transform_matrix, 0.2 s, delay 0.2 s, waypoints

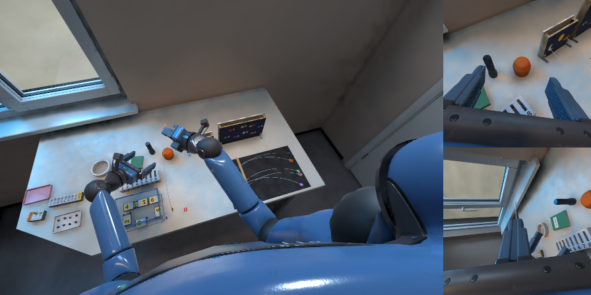R 584 57 313, 74 58 -33, -8 -41 -91, 0. L 579 194 168, 69 -51 -51, -67 -72 -17, 94. Base. Head -16 57. Camera 98 -19 893, 52 -15 -84, -28 -96 0
right matrix: 0.664 -0.078 0.743 0.584 -0.700 -0.414 0.582 0.057 0.262 -0.907 -0.329 0.313; gripper: 0.000
left matrix: 0.283 -0.668 0.688 0.579 -0.461 -0.724 -0.514 0.194 0.841 -0.171 -0.513 0.168; gripper: 0.094
base: 0.000 0.000 0.000
head: -0.280 0.995

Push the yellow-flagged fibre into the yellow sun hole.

right matrix: 0.668 -0.069 0.741 0.586 -0.693 -0.420 0.586 0.057 0.271 -0.905 -0.328 0.309
left matrix: 0.285 -0.666 0.689 0.579 -0.460 -0.726 -0.511 0.193 0.841 -0.171 -0.514 0.168
head: -0.278 0.995
